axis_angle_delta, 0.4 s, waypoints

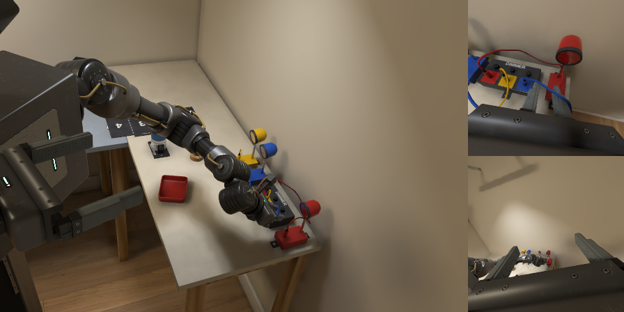R 387 -91 679, 47 88 -7, 88 -47 1, 110. L 541 485 114, 48 61 -64, 73 -68 -10, 26. Base. Camera 627 -399 1022, -21 75 -63, 93 36 12

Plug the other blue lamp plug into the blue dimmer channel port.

right position: -0.1 -0.1 0.0; rotation: 0.96 -0.25 -0.13 0.2
left position: -4.2 1.1 2.1; rotation: 0.49 -0.50 -0.71 0.6; gripper: 2.6
